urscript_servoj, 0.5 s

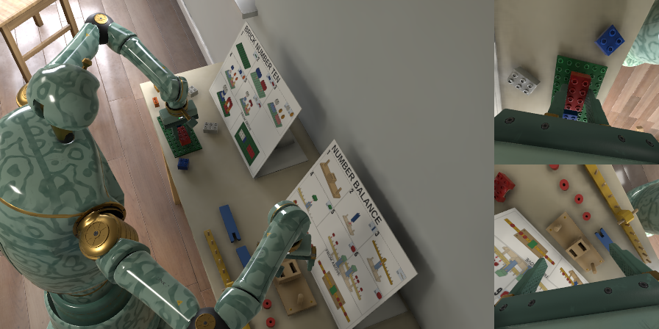R joints 123 78 -107 109 -121 110 -59, 456 -418 165, 1 0 -100, -81 58 0, 110. L joints 108 44 -113 116 108 -84 0, 458 188 48, 1 0 -100, -99 12 -1, 31. Torso joints 226. Base. Camera 94 -888 1374, 29 52 -80, 86 -51 -2
servoj([2.1461, 1.3595, -1.8672, 1.9067, -2.1146, 1.9255, -1.0363]) # right
rq_move(0) # right
servoj([1.8867, 0.7615, -1.9690, 2.0240, 1.8903, -1.4714, 0.0007]) # left
rq_move(184) # left
set_torso([0.226])
set_base([0.000, 0.000, 0.0000])

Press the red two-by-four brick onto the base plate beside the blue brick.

servoj([1.8381, 0.7520, -1.9752, 2.0046, 1.8369, -1.4432, -0.0120]) # left
rq_move(255) # left
set_base([0.000, 0.000, -0.0001])
